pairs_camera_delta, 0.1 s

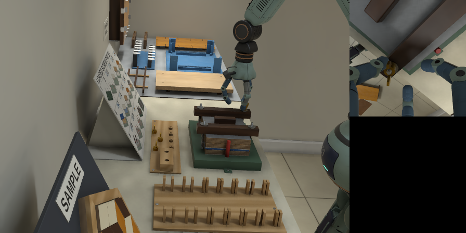R 222 -51 1535, -6 92 39, -28 -39 88, 52, tips 0 -40 148, 27 16 146, -27 16 146. Base. Camera 671, 7 -92 -40

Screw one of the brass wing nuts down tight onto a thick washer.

position x=+5 y=-5 z=-11 rotation rx=+0.6 ry=+0.2 rz=+0.4 grip=-7 thumb thumb_x=+0 thumb_y=+4 thumb_z=-2 index index_x=-3 index_y=-2 index_z=+0 middle middle_x=+4 middle_y=-2 middle_z=+0 | base forward=+0 left=-1 turn_left=+0.0
